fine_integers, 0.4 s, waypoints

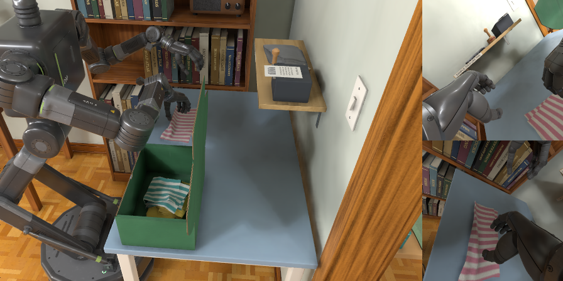R 386 184 835, 1 2 -100, 53 84 2, 55, tips 15 12 124, 21 82 126, 4 82 125, -13 82 122, -27 85 109. L 454 354 951, 43 -19 -88, -80 36 -47, 50, tips 15 -14 124, 21 -79 126, 4 -79 125, -13 -80 122, -28 -82 109. Base. Camera 526 -984 1623, 1 78 -62, 100 0 1
38559,18448,83512,8720,30089,337,5544,1473,1187,12424,2097,8223,12557,413,8241,12535,-1257,8220,12164,-2743,8487,10885,45373,35374,95090,-15273,23617,-5920,4987,1479,-1442,12425,2107,-7909,12561,376,-7949,12540,-1252,-8008,12193,-2781,-8171,10935,0,0,0

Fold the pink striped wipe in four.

40611,21315,81772,2936,31256,266,5576,1485,1218,12420,2090,8163,12558,417,8170,12535,-1255,8239,12166,-2730,8397,10885,45386,35391,95058,-15283,23618,-5917,4977,1492,-1417,12425,2103,-7886,12562,380,-7981,12536,-1249,-8026,12196,-2776,-8189,10932,2,-4,0
